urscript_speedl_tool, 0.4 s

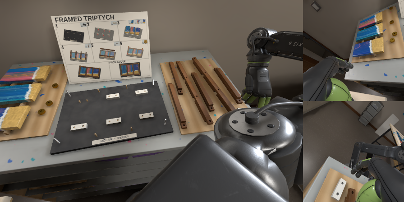R 368 416 339, -2 100 -1, 0 -1 -100, 67, tips 15 6 124, 24 88 125, 6 88 125, -10 40 66, -21 39 60. L -481 279 55, -1 100 1, 66 1 -75, 96, tips 15 12 123, 21 -106 124, 4 -106 125, -13 -107 122, -28 -104 102. Base. Head -41 50. Camera 495, 0 77 64, 100 0 0

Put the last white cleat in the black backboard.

speedl(in_tool([0.011, -0.002, 0.019, 0.00, 0.00, 0.00]), a=5) # right
rq_move(77) # right
set_thumb([0.000, 0.000, 0.000]) # right
set_index([0.000, 0.000, 0.000]) # right
set_middle([0.000, 0.000, 0.000]) # right
set_ring([0.000, 0.000, 0.000]) # right
set_little([0.000, 0.000, 0.000]) # right
speedl(in_tool([0.000, -0.001, 0.001, 0.00, 0.00, 0.00]), a=5) # left
rq_move(0) # left
set_thumb([0.000, 0.000, 0.000]) # left
set_index([0.000, 0.000, 0.000]) # left
set_middle([0.000, 0.000, 0.000]) # left
set_ring([0.000, 0.000, 0.000]) # left
set_little([0.000, 0.000, 0.000]) # left
set_base([0.000, 0.000, 0.000])
set_head([0.00, 0.00])
